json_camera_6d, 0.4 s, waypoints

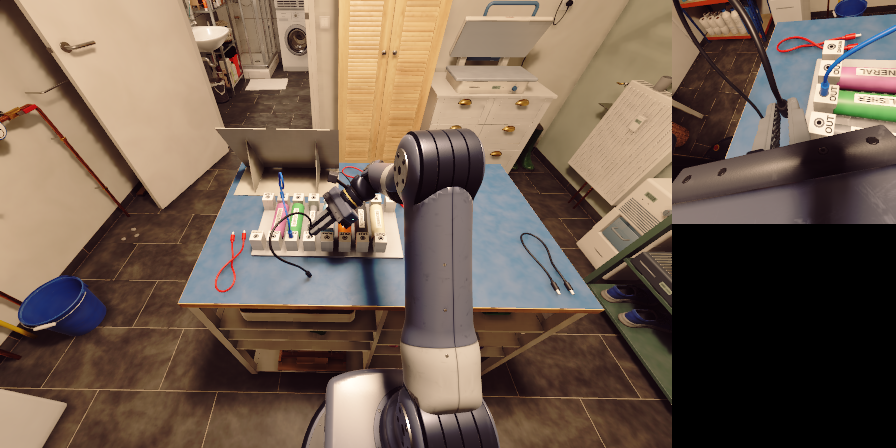R -61 12 725, -76 61 21, -39 -69 61, 12. Base. Camera 692, 0 -68 -74
{"arm": {"position": [-0.061, 0.012, 0.725], "rotation": [-0.514, -0.384, -0.767, -0.389, -0.692, 0.608], "gripper": 0.012}, "base": [0.000, 0.000, 0.000]}

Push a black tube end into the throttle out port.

{"arm": {"position": [-0.060, 0.034, 0.745], "rotation": [-0.521, -0.382, -0.763, -0.389, -0.690, 0.611], "gripper": 0.000}, "base": [0.000, 0.000, 0.000]}
